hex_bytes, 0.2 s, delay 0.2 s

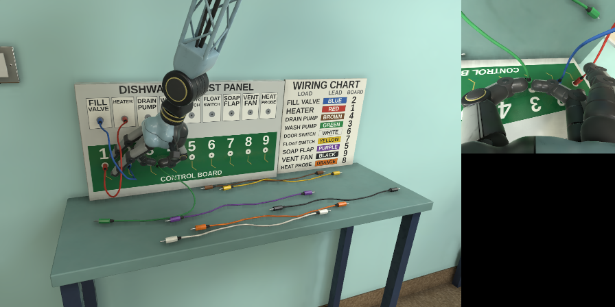R -212 338 827, -41 85 33, -86 -24 -46, 6, tips 0 -31 156, 30 94 176, 0 -2 156, -30 94 177. Camera 450, 1 34 94, 100 -3 0

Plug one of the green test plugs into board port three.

7F58368237EF7C37F8FFF800800800800800800800800800800800800
